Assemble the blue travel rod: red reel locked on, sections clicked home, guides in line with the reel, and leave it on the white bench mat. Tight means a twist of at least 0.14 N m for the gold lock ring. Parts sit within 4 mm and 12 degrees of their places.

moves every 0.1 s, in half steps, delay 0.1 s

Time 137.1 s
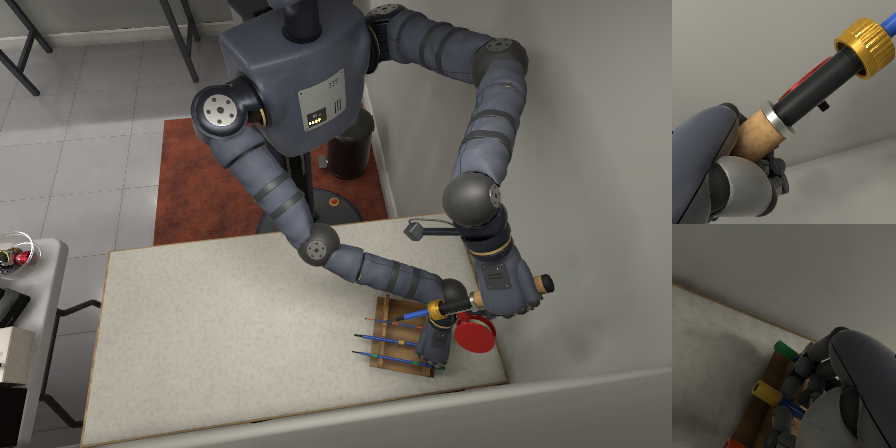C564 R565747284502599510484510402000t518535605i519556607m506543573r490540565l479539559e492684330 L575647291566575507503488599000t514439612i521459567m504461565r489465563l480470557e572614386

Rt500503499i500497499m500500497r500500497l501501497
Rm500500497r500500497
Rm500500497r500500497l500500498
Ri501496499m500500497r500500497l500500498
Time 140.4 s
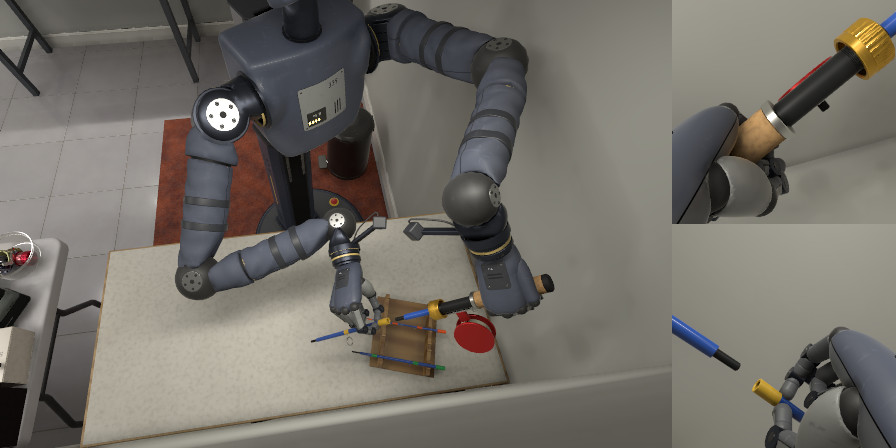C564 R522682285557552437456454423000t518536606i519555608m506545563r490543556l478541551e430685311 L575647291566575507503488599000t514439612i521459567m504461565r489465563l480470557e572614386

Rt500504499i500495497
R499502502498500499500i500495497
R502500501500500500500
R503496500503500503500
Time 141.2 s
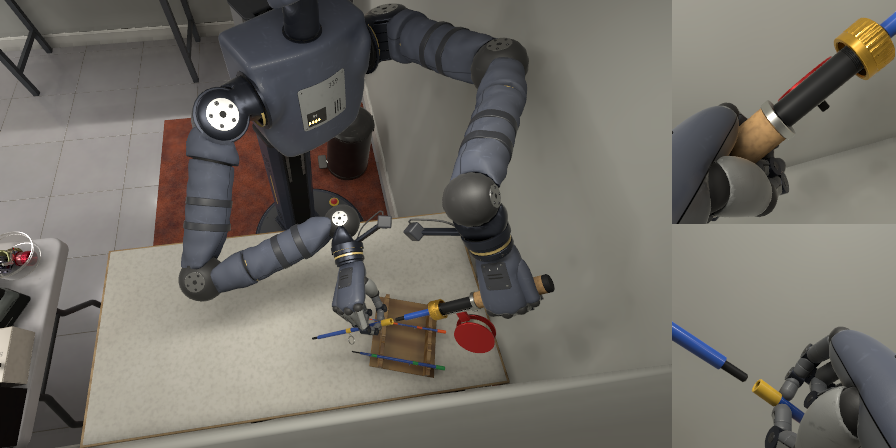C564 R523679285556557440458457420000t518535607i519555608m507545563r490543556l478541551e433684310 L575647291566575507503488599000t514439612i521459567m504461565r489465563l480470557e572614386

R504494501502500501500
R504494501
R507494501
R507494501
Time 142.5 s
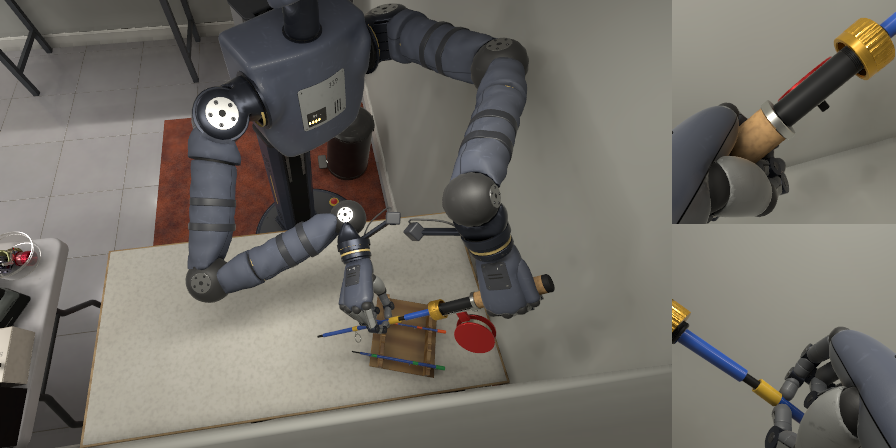C564 R527676285556560443461458418000t518536607i520554608m506545563r490543556l478541551e436683309 L575647291566575507503488599000t514439612i521459567m504461565r489465563l480470557e572614386

R510488501
R511490502i500492495e517488493
R514488502e518486492
R516484503t501510496i500490494
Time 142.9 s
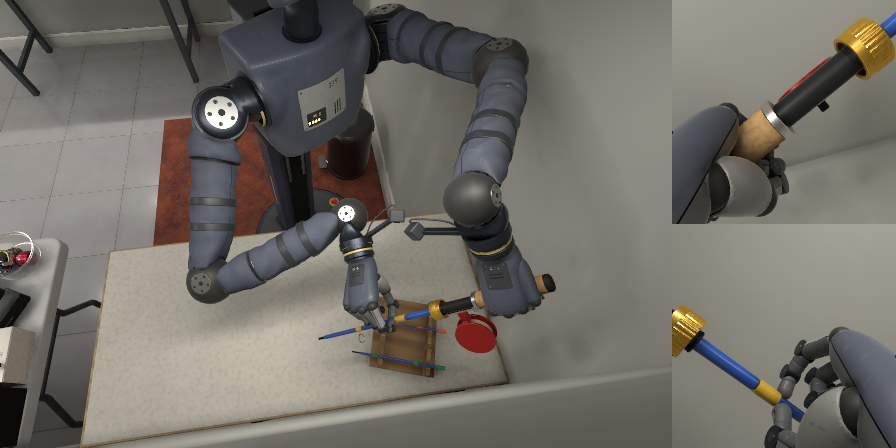C564 R529674285557561445464458417000t518536606i520554608m506545563r490543556l478541551e439681308 L575647291566575507502488599000t514439612i521459567m504461565r489465563l480470557e573614386

R516482503t502511494i501489492
R516482503t503513493i502487491
R517482505t504514492i502486490
R517482505t506516491i502484489
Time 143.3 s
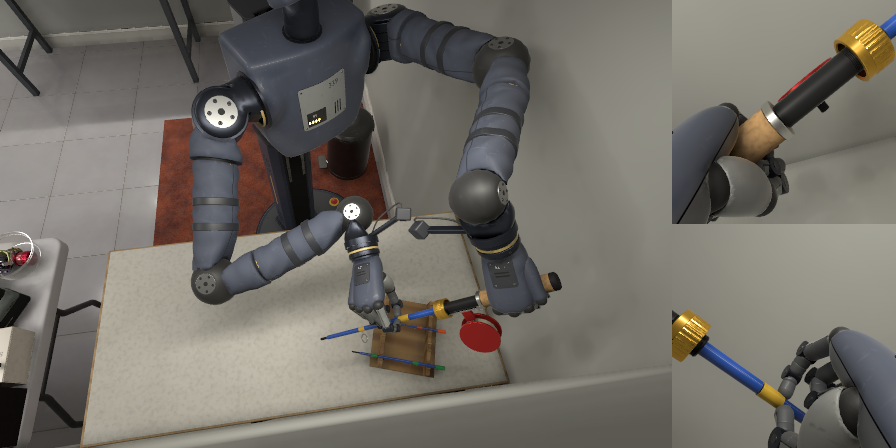C564 R531672285556561444463458417000t514536607i520555608m506545563r490543556l478541551e441680308 L576646292565576507502489599000t514439612i521459567m504461566r489465563l480470557e573614387

R514482505t505516490i502485490
R513484506
R512488505
R502496504
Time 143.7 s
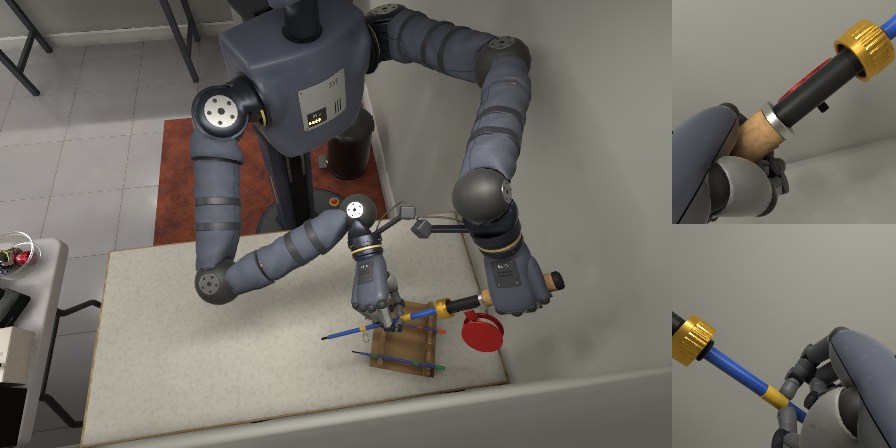C564 R532670285556561444463458417000t512536607i519555608m507545563r490543556l478541551e443680308 L577646292565576507502489599000t514439612i521459567m504461566r489465563l480470557e574614387

R495504503
R492510503
R487512502
R489514501
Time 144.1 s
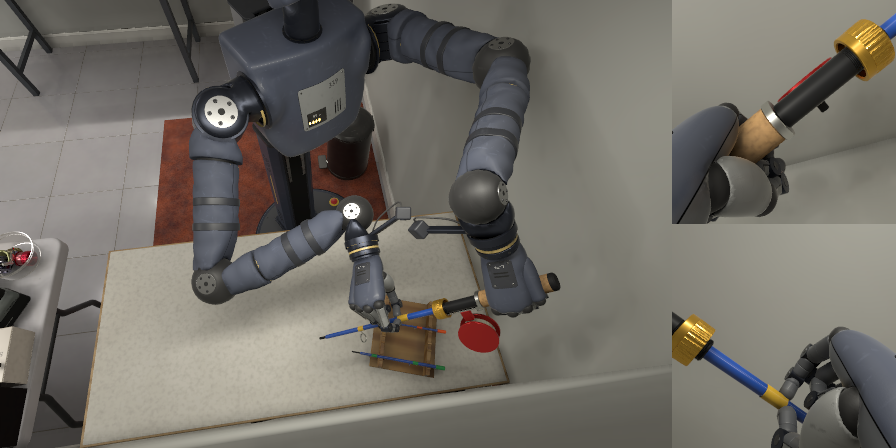C564 R530672285557560445463458417000t514536606i519555608m507545563r490543556l478541551e439681308 L575647292565576507503488599000t514439612i521459567m504461566r489465563l480470557e573614386

R489514501
R490514502t503512493i502489493m500500499r500501499
R492512501t502510495i502491495
Rt501512494i502489494
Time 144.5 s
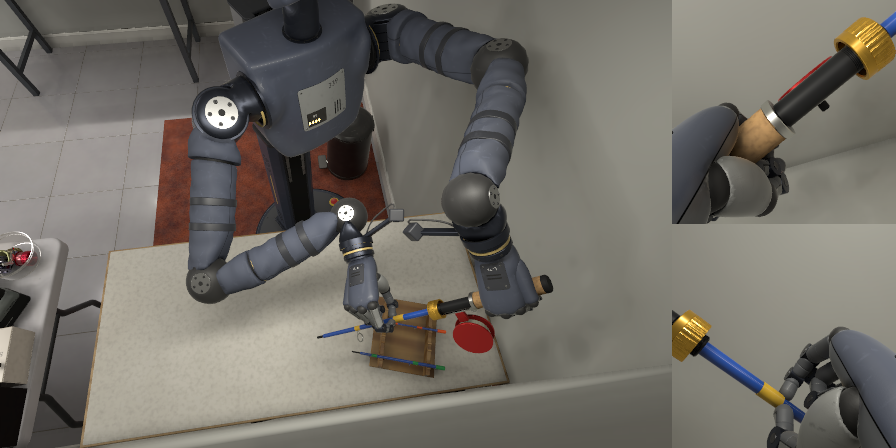C564 R528674285557560445464458417000t517536606i520554608m507545562r490543556l478541551e437682309 L574648291566575507503488599000t514439612i521459567m504461565r490465563l480470557e572614386

R496508499t501513492i501488492
Rt501515491i502487491
Rt501516491i504485490
Rt500512493i502488492
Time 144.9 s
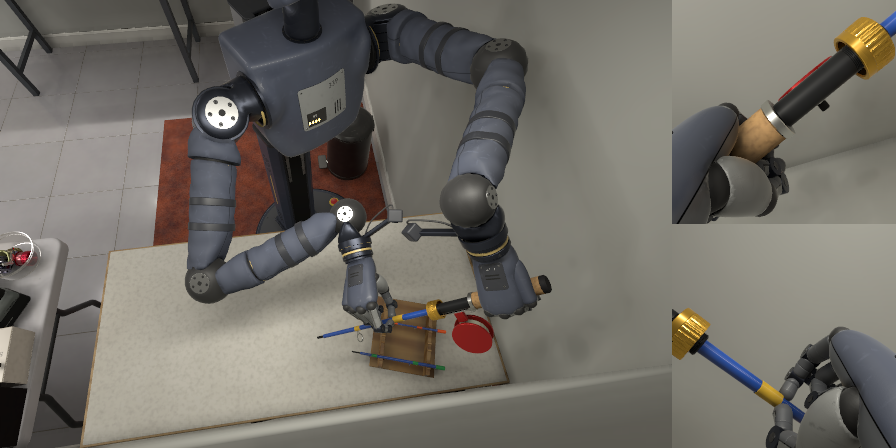C564 R528674285557560445464458417000t517536607i519554608m507545562r490543556l478541551e437682309 L574648291567574507503488599000t514439612i521459567m504461565r490465563l480470557e572614386

R497504500t500504498i501496498
R500502500t500499500i500501500
R502500501t500498500i499502500
R502498501t500496501i499504500
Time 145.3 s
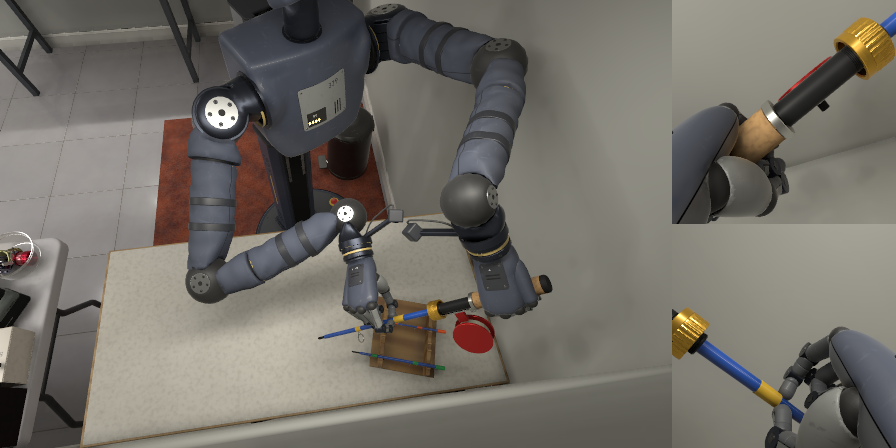C564 R528674285557561444464458417001t518534607i519556609m507545562r490543556l478541551e437682309 L574647291567574507503488599000t514439612i521459567m504461566r490465563l480470557e572614386

Rt500496500i499504500
R499498502t500495500i499507500m500499505r500498504l501499504
R497498503t500498499m500499506l500499503
R496498505m500500506r500498507l501498506
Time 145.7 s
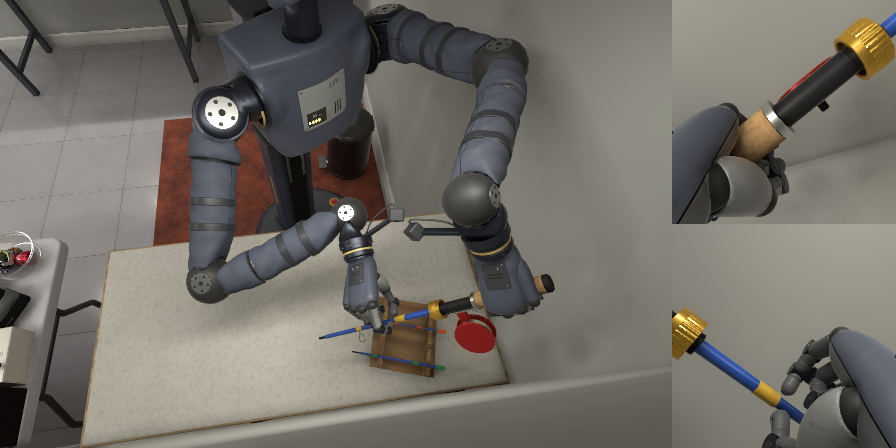C564 R528674286557561445464458417009t518530607i518563608m507544566r490542559l478541554e437682309 L575647291566575507503488599000t514439612i521459567m504461566r490465563l480470557e572614386

R487490512m500500506r500499504l500500503e495488493
R480482523i500500499m500500505r500500504l500500503e497484492 L502500501
R478488540498494506500m500499504r500500502l500500502 L512494505499494502500
R486506552494488513500r500500502l501499502 L526488510497488503500
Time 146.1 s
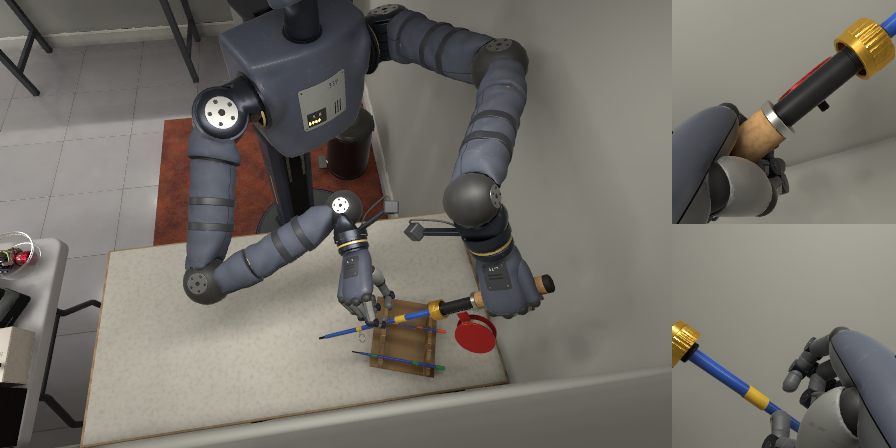C564 R524671291557561445466457417009t518530606i518563608m507544573r490541564l478540558e436680308 L576647292566575508501488599000t514439612i521459567m504461566r490465563l480470557e572614386

R513544549491486519500r500500502l501500501 L536486513496484505500
R542580534492486522500m500500501l501500501e525520508 L539486513496482505500
R559596517495490524500r500499501e537520509 L536488508496484505500
R562596502499494526500e549520511 L530488505499490504500
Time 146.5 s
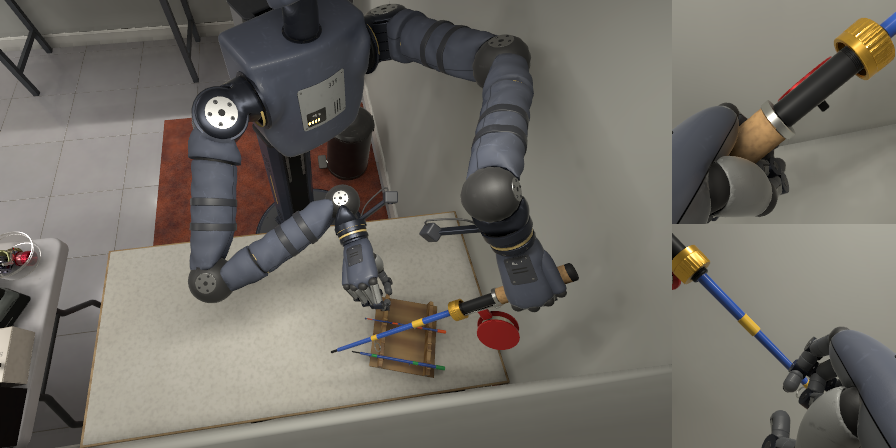C564 R531685298552567447481448417009t518530606i518563607m507543574r490541566l479539559e440684310 L583644294563577514489491599000t514439612i521459567m504461565r490465563l480470557e574614387

R565594490504500525500e558520513 L520484504499494504500
R567592481509504526500e566518516 L514482505
R568588472513508527500e572512518 L511480502499502502500
R567586463516512527500e578506520 L508480499500506503500
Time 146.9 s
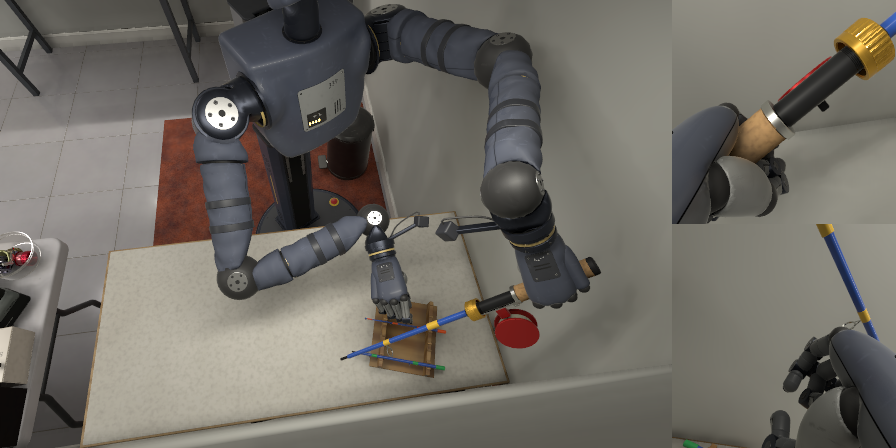C564 R545706294536579450490450414009t518530606i518563607m507543574r490540566l479539560e455689314 L587640295561578515487491599000t514439612i521459567m504461565r490465563l480470557e574613388

R566582455520514528500 L505478497502508501500
R563580449525516530500 L502478494502510501500
R556572448524518527500 L498478493502512501500
R548564449524518524500 L498478496502514501500
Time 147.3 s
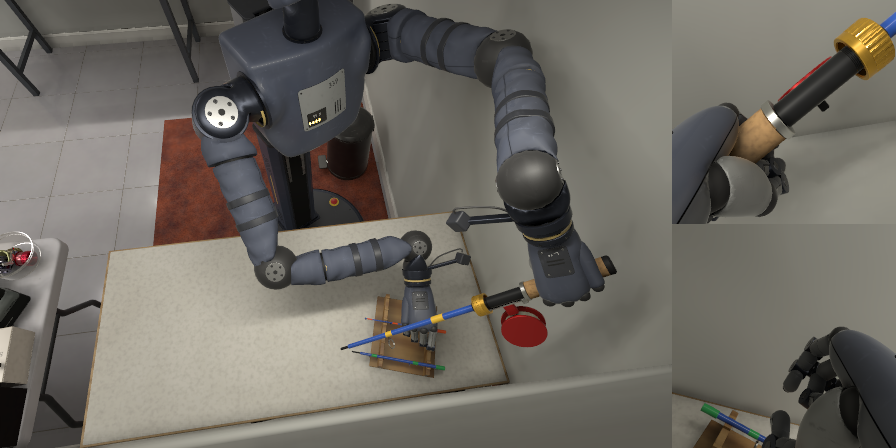C564 R558724284511591461488462408009t518530606i518563607m507543574r490540566l479539560e474689321 L588635293561578512495489599000t514439612i521459567m504461566r490465563l480470557e573611388

R537558455523514520500 L500478497502512501500
R527554463518512516500 L503480497502508501500
R515540473512508511500 L501486498
R505518488 L500494500500502500500
